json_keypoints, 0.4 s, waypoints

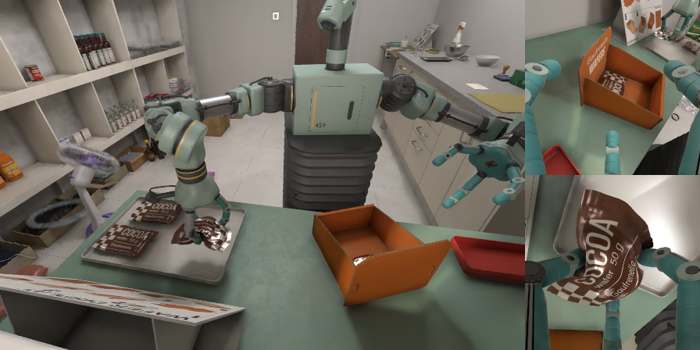R 498 -372 96, -1 0 -100, -98 19 1, 60, tips 0 -38 147, 33 19 146, -33 19 147. L 487 186 205, 46 -82 -34, -55 -56 62, 119, tips 0 68 147, 59 -34 147, -58 -34 147. Base. Camera 910 -205 527, -82 -5 -56, -4 100 -3
{"right": {"points": [499.9, -372.0, 215.9, 537.9, -379.7, 95.5, 459.0, -364.3, 96.4], "thumb": [0.0, -38.4, 146.8], "index": [33.4, 19.0, 146.4], "middle": [-32.6, 19.1, 146.6]}, "left": {"points": [431.2, 284.2, 245.8, 448.5, 146.5, 248.4, 524.7, 225.0, 161.9], "thumb": [0.0, 67.7, 146.8], "index": [59.0, -33.9, 146.8], "middle": [-58.5, -33.7, 146.7]}, "base": [0.0, 0.0, 0.000]}

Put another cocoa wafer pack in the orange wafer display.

{"right": {"points": [519.0, -256.5, 247.6, 548.7, -258.7, 125.1, 472.0, -255.9, 130.7], "thumb": [0.0, -36.3, 146.2], "index": [31.6, 17.9, 146.1], "middle": [-30.4, 18.2, 146.1]}, "left": {"points": [431.6, 284.5, 245.5, 449.0, 146.9, 248.1, 524.9, 225.2, 161.7], "thumb": [0.0, 68.0, 146.2], "index": [58.5, -33.7, 146.6], "middle": [-58.0, -33.8, 147.2]}, "base": [0.0, 0.1, 0.000]}
